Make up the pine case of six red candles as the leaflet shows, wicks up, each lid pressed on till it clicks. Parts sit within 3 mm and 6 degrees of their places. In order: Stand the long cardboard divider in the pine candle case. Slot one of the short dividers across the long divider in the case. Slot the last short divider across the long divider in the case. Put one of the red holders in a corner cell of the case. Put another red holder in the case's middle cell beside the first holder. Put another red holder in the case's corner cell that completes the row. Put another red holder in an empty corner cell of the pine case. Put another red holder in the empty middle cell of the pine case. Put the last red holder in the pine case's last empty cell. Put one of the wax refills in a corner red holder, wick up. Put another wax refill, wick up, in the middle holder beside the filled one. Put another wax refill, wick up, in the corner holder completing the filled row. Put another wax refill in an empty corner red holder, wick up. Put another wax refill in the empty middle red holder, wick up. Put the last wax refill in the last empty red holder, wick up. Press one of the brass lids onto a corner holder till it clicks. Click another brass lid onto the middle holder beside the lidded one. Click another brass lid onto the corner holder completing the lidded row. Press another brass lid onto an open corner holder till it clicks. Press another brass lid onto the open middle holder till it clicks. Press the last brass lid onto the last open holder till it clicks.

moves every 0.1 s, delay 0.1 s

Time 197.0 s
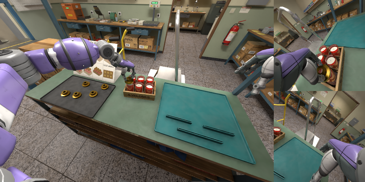C545 R594548311500600500533500594096t515488623i521606624m504606625r487607622e621521223 L487588366500600500419500442028t515477624i524433626m506433625r490457556e409535306

hold
hold
hold
hold
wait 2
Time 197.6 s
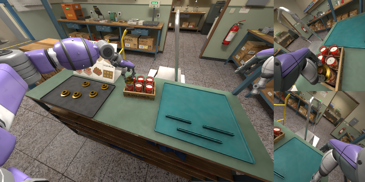C545 R594548311500600500533500594096t515488623i521606624m504606625r487607622e621521223 L487588366500600500419500442028t515477624i524433626m506433625r490457556e410535306

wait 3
L499502499502500496500
L498505498503500492500
L497506498504500491500
L498506498504500492500
